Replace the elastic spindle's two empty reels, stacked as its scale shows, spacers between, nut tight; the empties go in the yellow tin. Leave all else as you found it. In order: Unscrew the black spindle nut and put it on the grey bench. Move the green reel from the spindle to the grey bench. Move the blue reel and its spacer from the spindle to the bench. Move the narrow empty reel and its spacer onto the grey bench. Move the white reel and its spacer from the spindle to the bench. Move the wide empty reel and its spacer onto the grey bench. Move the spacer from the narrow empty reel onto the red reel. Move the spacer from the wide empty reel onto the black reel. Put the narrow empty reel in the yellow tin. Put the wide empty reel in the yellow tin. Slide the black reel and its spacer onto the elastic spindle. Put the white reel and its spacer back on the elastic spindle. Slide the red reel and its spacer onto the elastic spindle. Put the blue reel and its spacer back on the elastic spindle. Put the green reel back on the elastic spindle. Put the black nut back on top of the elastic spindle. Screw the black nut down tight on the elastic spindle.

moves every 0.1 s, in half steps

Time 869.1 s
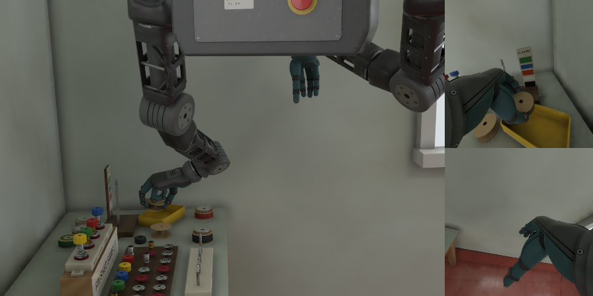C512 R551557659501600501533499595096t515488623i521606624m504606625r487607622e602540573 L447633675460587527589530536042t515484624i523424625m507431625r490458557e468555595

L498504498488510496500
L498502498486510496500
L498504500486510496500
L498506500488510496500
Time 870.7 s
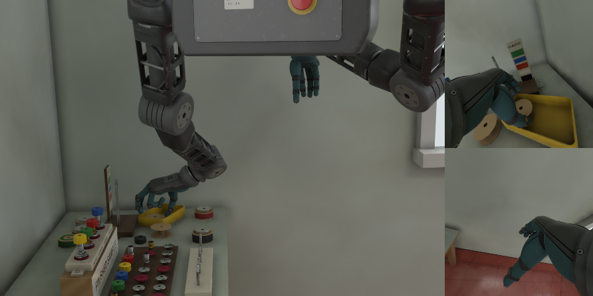C512 R551557659501600501533499595096t515488623i521606624m504606625r487607622e602540573 L446638674466592520593530523062t515492625i523415625m507415625r490460565e468554595

Lr500500501
hold
L500498498t500502500i500498500m500498500
L501484494500504498500
L502470488503510494500
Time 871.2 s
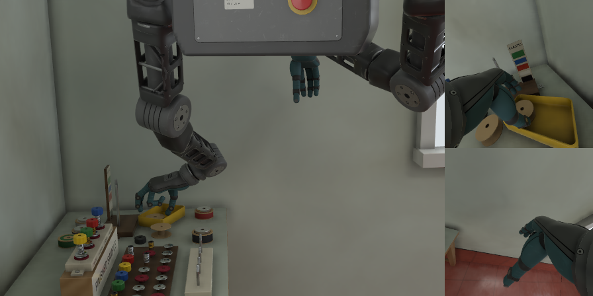C512 R551557659501600501533499595096t515488623i521606624m504606625r487607622e602540573 L447637674466592520593529522064t515493625i523413626m507414625r490460566e466555593

L501470478505518491500
L502478468506526487500
L505486464506530485500
L505494464506530485500
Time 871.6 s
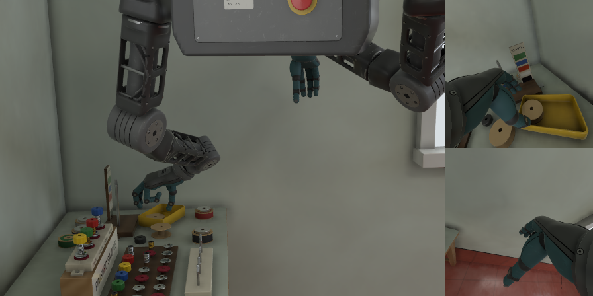C512 R551557659500600501533499595096t515488623i521606624m504606625r487607622e602540573 L448632667481594530598519504066t515493625i523413625m507413625r490460566e454560576

L506498469506530485500e436496433
L504502468508530485500e435490439
L504504468508530483500
L504508466506530483500
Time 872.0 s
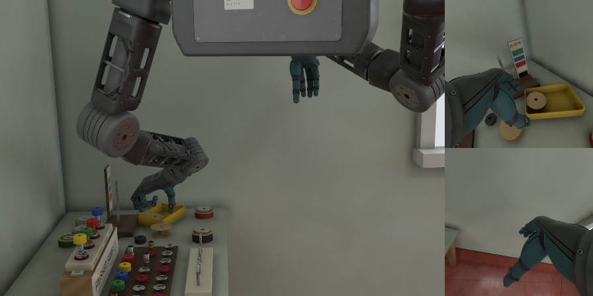C512 R551557659500600501533499595096t515488623i521606624m504606625r487607622e602540573 L450632662496593536598510486066t515493625i523413625m507413625r490460566e441558563

L506510467506530485500
L507512465506528485500
L507514465506520489500
L506514467503512494500
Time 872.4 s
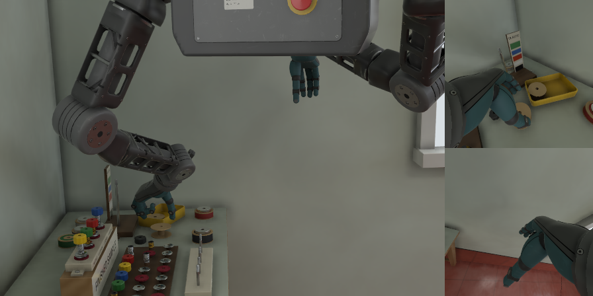C512 R551557659500600501533499595096t515488623i521606624m504606625r487607622e602540573 L452635654513591539594501466066t515493625i523413625m507413625r490460566e432554553

L507510481
hold
hold
hold
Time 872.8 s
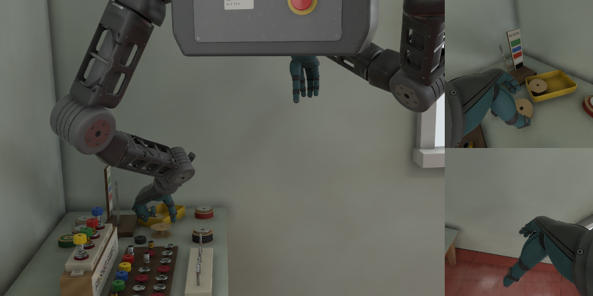C512 R551557659501600501533499595096t515488623i521606624m504606625r487607622e602540573 L453635652514591539594500465066t515493625i523413625m507413625r490460566e431554552

L500518500
L502536498
L502540498
L502530498e509504511
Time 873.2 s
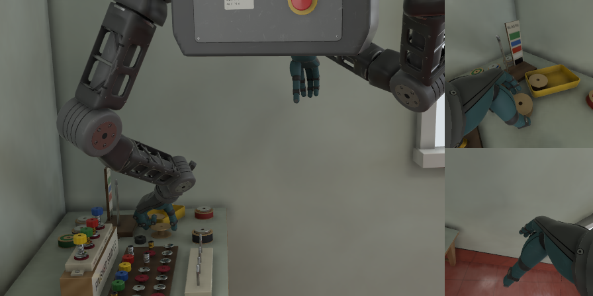C512 R551557659501600501533499595096t515488623i521606624m504606625r487607622e602540573 L453642652514591539594500465066t515493625i523413625m507413625r490460566e434555553

L500516500
hold
hold
Lt500496500i500505500m500505500
hold
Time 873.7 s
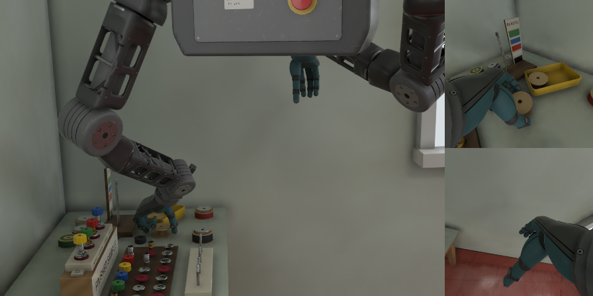C512 R551557659501600501533499595096t515488623i521606624m504606625r487607622e602540573 L453643652514591539594500465064t515493625i523414626m507414625r490460566e434555554

Lt500496500m500505500
Lt500496500i500505500m500505500
Li500505500m500505500
Lt500496500i500505500m500505500
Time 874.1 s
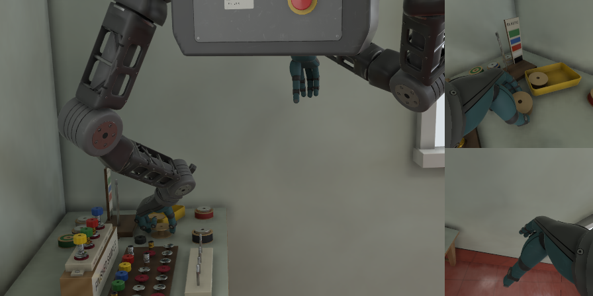C512 R551557659501600501533499595096t515488623i521606624m504606625r487607622e602540573 L453643652514591539594500465052t515488625i523421626m507421625r490460566e434555554

Lt500496500i500505500m500505500
Lt500496500i500505500m500505500
Lt500501500i500501500m500505500
Lt500501500m500505500
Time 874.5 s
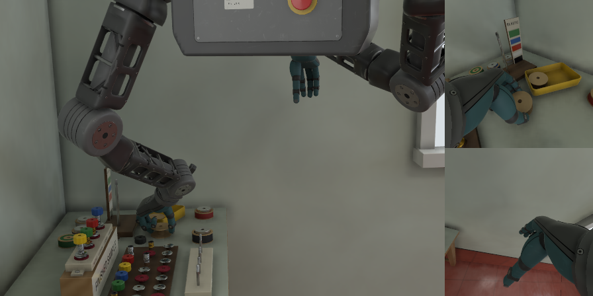C512 R551557659501600501533499595096t515488623i521606624m504606625r487607622e602540573 L453643652514591539594500465045t515486625i524424626m507428625r490460566e434555554

Li500499500m500505500
Lm500505500
Lm500505500
Lm500505500
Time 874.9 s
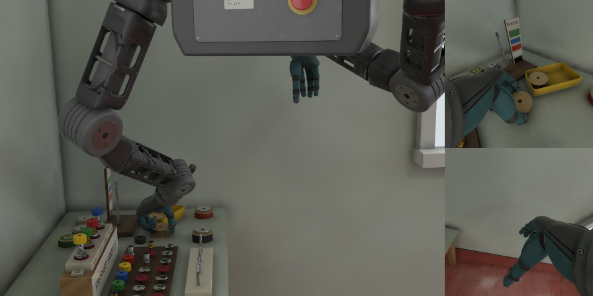C512 R551557659501600501533499595096t515488623i521606624m504606625r487607622e602540573 L453643652514591539594500465044t515487625i524423626m507433625r490460566e434555554

Lm500505500
Lm500506500
Lm500506500
Lm500506500
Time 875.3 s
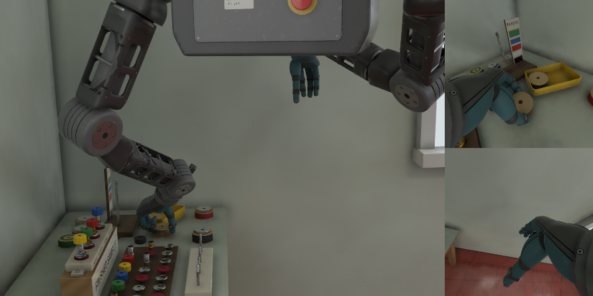C512 R551557659501600501533499595096t515488623i521606624m504606625r487607622e602540573 L453643652514591539594500465042t515488625i524423626m507439626r490460566e434555554

Lm500507499
Lt500494500i500502500m499503499
Lt501488499i500504499m499503498r500500498
Lr500500497
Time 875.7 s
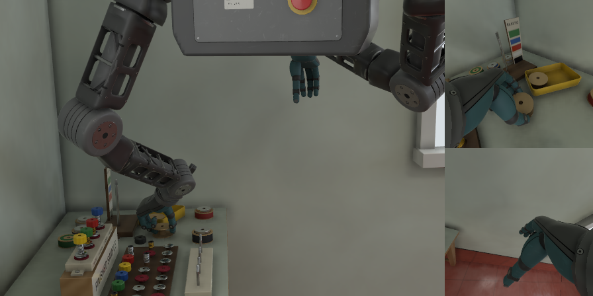C512 R551557659501600501533499595096t515488623i521606624m504606625r487607622e602540573 L453643652514591539594500465040t515488625i524425625m506440626r490460565e434555554

Lt500489499i500504500m500505498
Lt500492499i500503500m500506498r500500497
Lr500500497
hold
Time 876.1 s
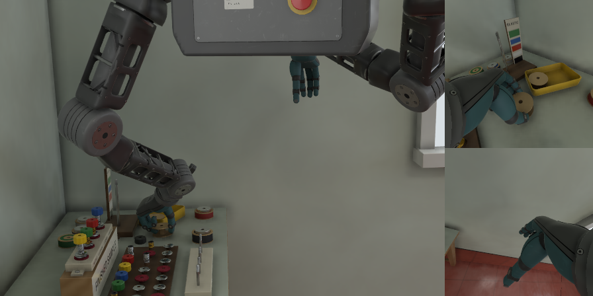C512 R551557659501600501533499595096t515488623i521606624m504606625r487607622e602540573 L453643652514591539594501465037t515485624i524427625m506441626r490460561e434555554

Lr500500497
L500496500
L500474500
L500448502r500499499
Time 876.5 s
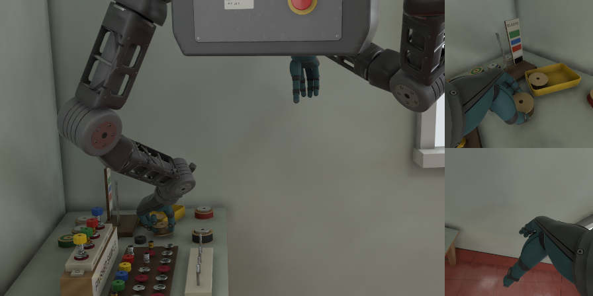C512 R551557659501600501533499595096t515488623i521606624m504606625r487607622e602540573 L453641652514591539594500465035t515485624i524427625m506442625r490460559e433555553

L500430516502506500500
L500428528504512501500
L499450538505522505500m500503499r499499499e461478517
L501478540507532507500
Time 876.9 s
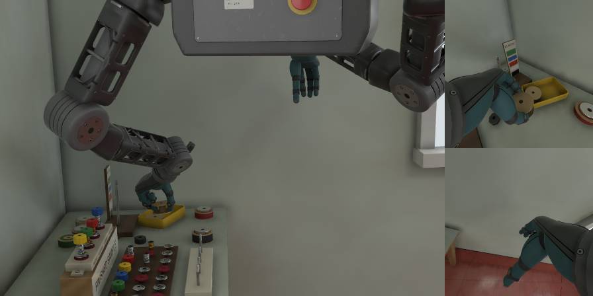C512 R551557659501600501533499595096t515488623i521606624m504606625r487607622e602540573 L453628657516590540590502457035t515485624i524427625m506442625r490458558e427551553

L501494540509538507500
L501498538509540505500
L501502536509540507500
L500502534509538507500
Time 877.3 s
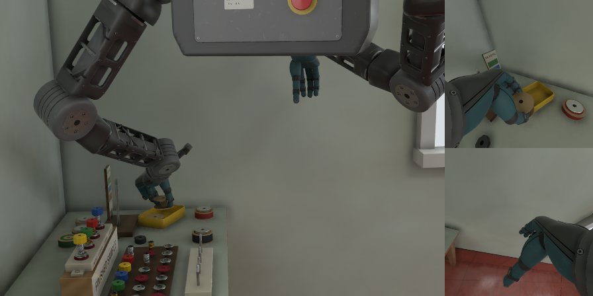C512 R551557659501600501533499595096t515488623i521606624m504606625r487607622e602540573 L454627665523589540575511434035t515485624i524427625m506442625r489458557e421547559

L502504533509538505500
L500504532509538505500e482484528
L500506534509538507500e486486530
L502506534509538507500
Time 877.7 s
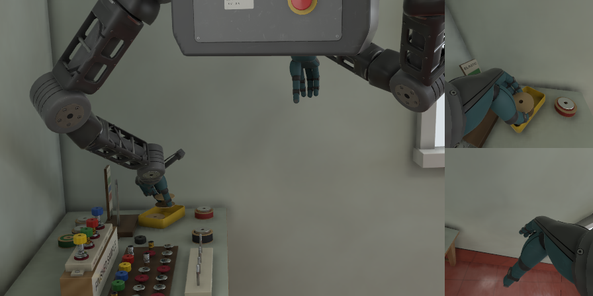C512 R551557659501600501533499595096t515488623i521606624m504606625r487607622e602540573 L454628671528588539556518419035t515485624i524427625m506442625r489458557e417544564

L502506534509538507500
L501506536509538507500
L501508542509536505500
L502512545507534505500
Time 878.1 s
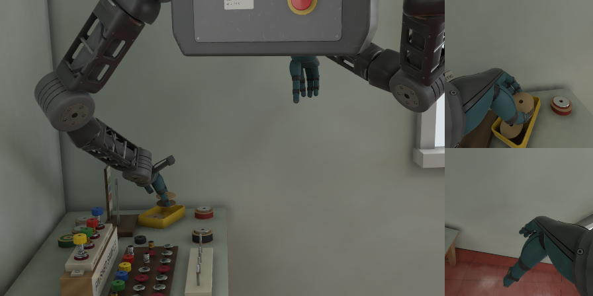C512 R551557659501600501533499595096t515488623i521606624m504606625r487607622e602540573 L454629678534587536531526408035t515485624i524427625m506442625r489458557e419545569

L505516543505526505500
L505514543504514502500
L505510527
hold
